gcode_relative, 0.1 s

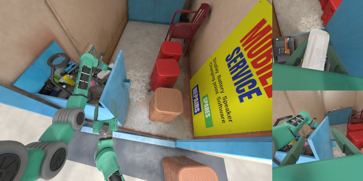R 272 288 259, 65 76 0, 76 -65 0, 88. L 528 604 108, 58 3 -82, 4 -100 0, 62. Base. Camera 248 43 760, 35 32 -88, 67 -75 0

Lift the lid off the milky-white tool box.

T2 G91 G1 X-12.4 Y-5.7 Z16.6 A0.0 B0.1 C2.7 S50.0
